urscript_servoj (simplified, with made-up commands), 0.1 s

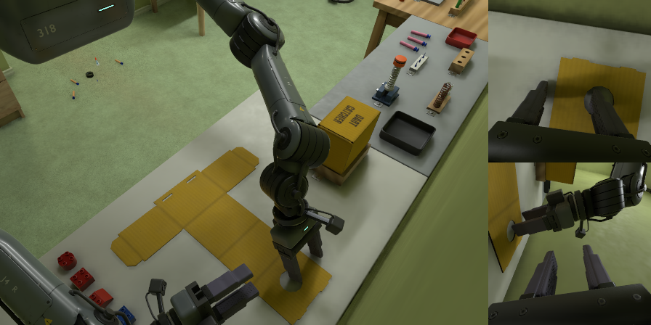R joints 53 26 -60 44 -33 61 103, 659 -99 119, 23 97 9, -34 -1 94, 40. L joints 65 6 -68 47 -59 -42 -71, 691 54 17, 42 1 -91, 1 -100 0, 64. Torso joints 547. Base. Camera 821 -314 742, -43 50 -76, 73 68 4
right: servoj([0.9165, 0.4576, -1.0548, 0.7708, -0.5847, 1.0603, 1.7961])
right: rq_move(146)
left: servoj([1.1425, 0.0993, -1.1816, 0.8141, -1.0224, -0.7395, -1.2379])
left: rq_move(82)
set_torso([0.547])
set_base([0.000, 0.000, 0.0000])

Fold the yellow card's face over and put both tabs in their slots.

right: servoj([0.9158, 0.4587, -1.0538, 0.7729, -0.5852, 1.0594, 1.7962])
left: servoj([1.1404, 0.0989, -1.1843, 0.8123, -1.0169, -0.7381, -1.2404])
left: rq_move(145)
